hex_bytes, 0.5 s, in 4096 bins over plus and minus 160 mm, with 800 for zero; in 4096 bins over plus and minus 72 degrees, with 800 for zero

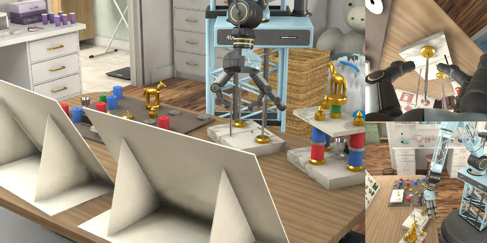R 158 576 1713, -8 95 -29, 99 4 -12, 50, tips 0 -37 159, 30 125 157, 0 36 161, -30 125 157. Camera 659, -1 34 94, 100 2 0

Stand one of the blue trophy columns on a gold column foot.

7A17FF6B38189177F0AC7800800800800800800800800800800800800
